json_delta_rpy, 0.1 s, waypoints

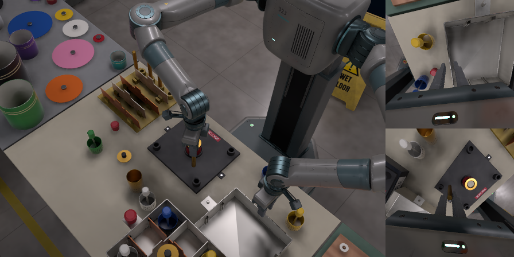R 588 -10 970, -1 -1 -100, -86 -51 1, 15. L 554 288 909, 0 0 -100, 100 -4 0, 27. Base. Camera 1089 481 2111, -40 -40 -82, -71 70 1

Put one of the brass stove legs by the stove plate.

{"right": {"position": {"x": 22.8, "y": 40.2, "z": -16.1}, "rotation": {"roll": 0.5, "pitch": -0.6, "yaw": 0.1}, "grip": 0.06}, "left": {"position": {"x": -0.1, "y": 0.1, "z": -0.1}, "rotation": {"roll": -0.3, "pitch": 0.1, "yaw": -0.2}}, "base": {"forward": 0.7, "left": 0.0, "turn_left": 0.1}}
